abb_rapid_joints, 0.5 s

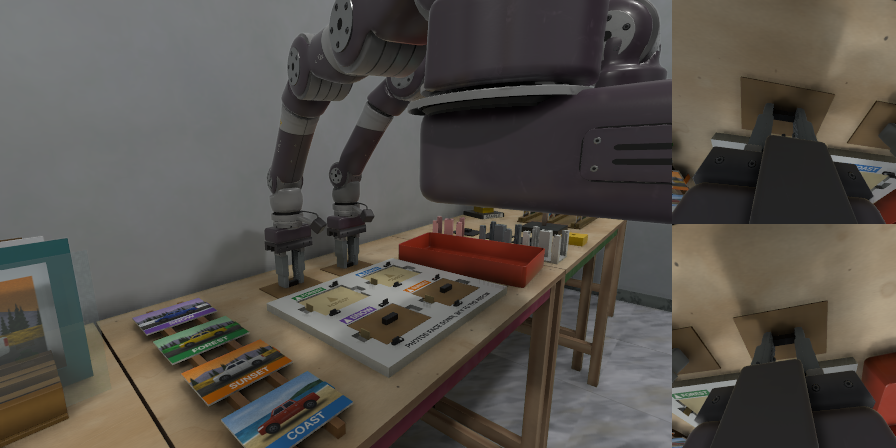R joints -5 78 10 56 0 36 5, 562 -149 18, -1 0 -100, 0 -100 0, 31. L joints -17 93 -12 58 0 42 17, 563 32 19, -1 0 -100, -1 -100 0, 31. Torso joints 765. Base. Camera -60 475 300, 71 -67 -20, -69 -72 -3
T_ROB_R: MoveAbsJ [-4.6,78.2,9.8,55.9,0.2,36.4,4.7], vmax, fine, tool0;
T_ROB_R: g_MoveTo 30.7;
T_ROB_L: MoveAbsJ [-17.4,92.6,-12.3,58.1,0.0,42.2,16.7], vmax, fine, tool0;
T_ROB_L: g_MoveTo 30.8;
Set_torso [765.4];
Set_base [0.0,0.0,0.0];

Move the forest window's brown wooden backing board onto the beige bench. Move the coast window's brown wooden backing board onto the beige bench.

T_ROB_R: MoveAbsJ [-4.6,78.4,9.9,55.8,0.0,36.2,4.9], vmax, fine, tool0;
T_ROB_R: g_MoveTo 45.8;
T_ROB_L: MoveAbsJ [-17.5,92.8,-12.2,58.1,-0.1,41.9,17.0], vmax, fine, tool0;
T_ROB_L: g_MoveTo 45.8;
Set_base [-0.1,0.1,0.0];
